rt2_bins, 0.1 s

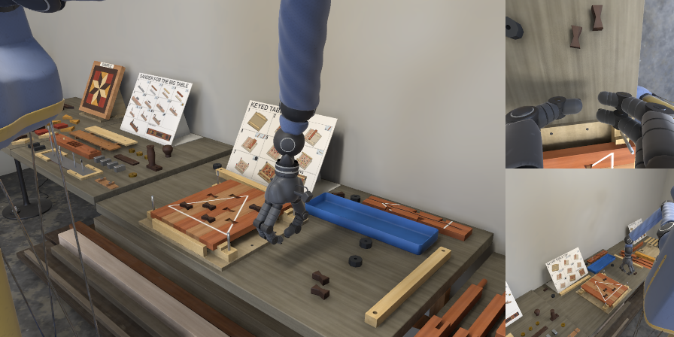R 281 -696 86, -8 5 -100, -84 54 9, 22, tips 0 -23 158, 15 22 160, -15 21 160. Base. Camera -776 -992 724, 88 31 -37, 32 -95 -2

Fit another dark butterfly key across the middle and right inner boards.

0 122 110 121 129 130 125 218 128 128 128 128 128 128 128 128 128 128 128 128
